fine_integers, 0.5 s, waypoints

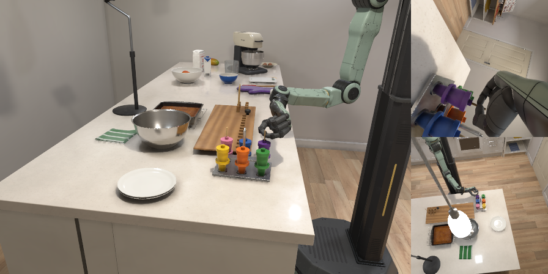R 474 420 137, 64 69 -33, -72 69 3, 0, tips 22 45 129, 25 64 132, 8 54 76, -14 52 67. Base. Camera 496 1556 588, 16 -91 -38, -98 -17 0
47391,41972,13724,-7486,18017,5700,0,2179,4506,12911,2499,6357,13160,834,5420,7565,-1371,5210,6731,0,0,0

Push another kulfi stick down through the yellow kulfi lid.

47382,41957,13872,-7489,18013,5701,612,2220,3815,12918,2398,7303,13063,835,5313,8774,-1366,4955,7760,-1,-1,4
